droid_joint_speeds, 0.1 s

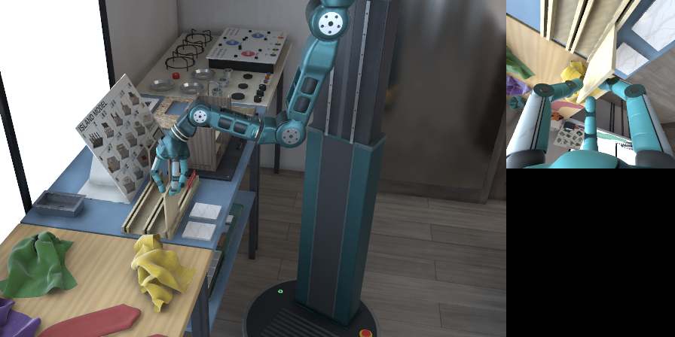R joints 52 8 101 10 -65 -158, 402 -297 150, 37 17 -91, -41 91 0, 28, tips 0 -22 152, 19 11 153, -19 11 152. Torso joints 845. Base. Camera 1406 690 1120, -69 -48 -54, -58 82 1

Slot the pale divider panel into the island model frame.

[0.00, 0.00, 0.00, 0.00, 0.00, 0.00, 0.87, 0.000, 0.020, 0.000, -0.020, -0.010, 0.000, 0.020, -0.010, 0.000, 0.000, 0.000, 0.000, 0.00]
